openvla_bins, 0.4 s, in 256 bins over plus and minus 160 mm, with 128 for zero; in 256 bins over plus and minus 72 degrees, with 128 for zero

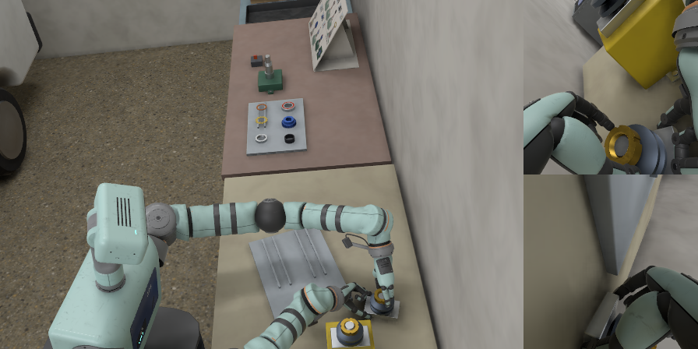R 290 352 1629, 83 52 18, 27 -67 70, 34, tips 13 7 105, 13 70 105, 6 38 53. L 316 313 1579, 12 74 66, -22 -63 75, 32, tips 13 -8 105, 13 -69 105, 5 -36 62. Base. Camera 1383, -12 -74 -66

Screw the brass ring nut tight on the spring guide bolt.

128 128 128 128 128 128 58 129 133 126 129 122 125 128 128 128 127 128 128 121 79 85 100 128 128 128 128 128 128 128 128 128 128 128 128
